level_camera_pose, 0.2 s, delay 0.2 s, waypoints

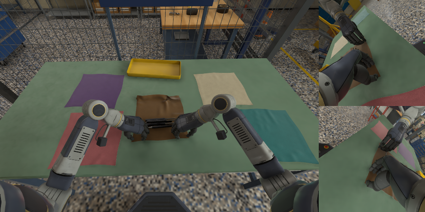R 108 588 287, -1 100 0, -100 -1 -6, 31, tips 14 24 124, 21 70 126, 4 70 125, -13 70 122, -28 72 109. L -98 588 276, 2 100 0, -100 2 -7, 31, tips 15 -24 124, 21 -70 125, 4 -69 125, -12 -70 122, -27 -72 109. Base. Head 0 52. Camera 1453, 0 79 61, 100 0 0
R527647322499600500400499494031t500500500i500500500m500500500r500500500l500500500 L475647319502600500400502493031t500500500i500500500m500500500r500500500l500500500 B500500500 E500500

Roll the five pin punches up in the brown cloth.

R526648322499600500400499495018t500506500i500492500m500493500r500492500l500492500 L476648319502600500400502493018t500493500i500508500m500508500r500508500l500508500
